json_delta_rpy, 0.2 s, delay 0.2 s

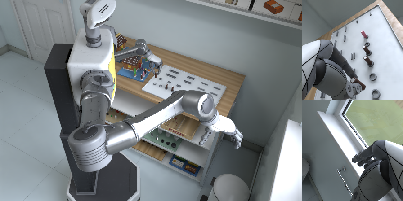R 543 -444 495, 0 0 -100, 100 0 0, 104, tips 9 -10 133, 25 112 135, 7 113 135, -11 113 131. L 377 464 101, 5 -1 -100, -97 24 -5, 2, tips 16 -37 134, 17 -62 136, 7 -48 69, -11 -45 61. Base. Camera 251 -1039 1265, 5 72 -69, 100 -3 4

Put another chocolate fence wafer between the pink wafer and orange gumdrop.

{"left": {"position": {"x": -32.7, "y": 28.2, "z": 17.2}, "rotation": {"roll": 0.0, "pitch": -0.1, "yaw": 2.3}, "grip": 0.00}}
